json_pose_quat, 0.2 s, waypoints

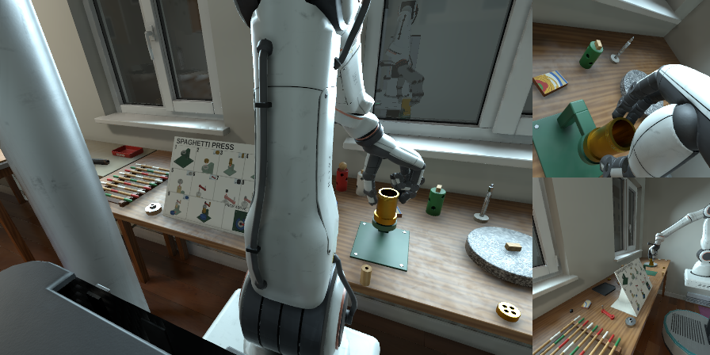R 543 -74 982, -3 -2 -100, 59 -81 0, 57, tips 21 27 176, 34 105 178, 9 105 178, -14 57 94, -30 56 85. Base. Camera -169 -95 1397, 78 42 -46, 44 -90 -7
{"arm": {"position": [0.543, -0.074, 0.982], "rotation": [0.004, 0.950, 0.310, -0.020], "gripper": 0.057, "thumb": [0.021, 0.027, 0.176], "index": [0.034, 0.105, 0.178], "middle": [0.009, 0.105, 0.178], "ring": [-0.014, 0.057, 0.094], "little": [-0.030, 0.056, 0.085]}, "base": [0.000, 0.000, 0.000]}

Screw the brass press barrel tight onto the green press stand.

{"arm": {"position": [0.543, -0.074, 0.984], "rotation": [0.004, 0.927, 0.376, -0.014], "gripper": 0.041, "thumb": [0.021, 0.037, 0.176], "index": [0.034, 0.095, 0.178], "middle": [0.009, 0.095, 0.178], "ring": [-0.014, 0.058, 0.093], "little": [-0.031, 0.056, 0.084]}}
